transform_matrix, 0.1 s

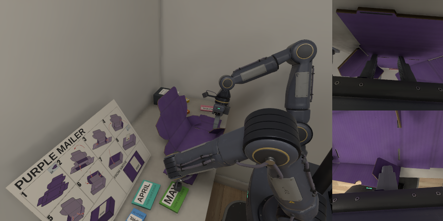R 394 -122 57, 0 32 -95, 2 -95 -32, 0. L 422 99 18, -1 -78 -62, 100 -1 0, 42. Base. Camera 261 641 628, 40 -74 -54, -88 -48 0
right matrix: 1.000 0.022 0.004 0.394 0.019 -0.947 0.322 -0.122 0.011 -0.322 -0.947 0.057; gripper: 0.000
left matrix: 0.009 1.000 -0.008 0.422 0.623 -0.012 -0.782 0.099 -0.782 0.001 -0.623 0.018; gripper: 0.042
base: 0.000 0.000 0.000

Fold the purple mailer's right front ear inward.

right matrix: 0.999 0.032 0.036 0.401 0.017 -0.936 0.352 -0.152 0.045 -0.351 -0.935 0.058
left matrix: 0.008 1.000 -0.010 0.422 0.641 -0.013 -0.768 0.099 -0.768 0.000 -0.641 0.008
